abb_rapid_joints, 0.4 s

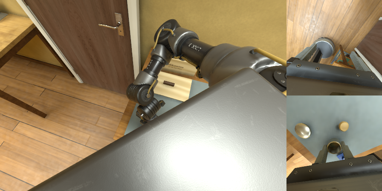R joints 70 14 -125 125 -66 -38 84, 272 -153 42, 0 0 -100, -91 -40 0, 43. L joints 125 55 -128 128 -72 10 -144, 411 371 318, 0 0 -100, 84 -54 0, 110. Torso joints 862. Base. Head -30 62. Camera 106 -32 738, 41 -23 -88, -50 -87 0
T_ROB_R: MoveAbsJ [70.1,14.4,-125.2,124.7,-66.4,-38.3,84.4], vmax, fine, tool0;
T_ROB_R: g_MoveTo 42.5;
T_ROB_L: MoveAbsJ [124.9,54.7,-127.7,127.9,-71.8,10.4,-144.4], vmax, fine, tool0;
T_ROB_L: g_MoveTo 110.0;
Set_torso [861.7];
Set_base [0.0,0.0,0.0];
Set_head [-29.9,62.0];

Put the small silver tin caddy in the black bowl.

T_ROB_R: MoveAbsJ [75.2,18.0,-123.7,129.7,-67.9,-35.0,85.7], vmax, fine, tool0;
T_ROB_R: g_MoveTo 32.8;
T_ROB_L: MoveAbsJ [124.9,54.5,-127.6,128.0,-71.8,10.4,-144.1], vmax, fine, tool0;
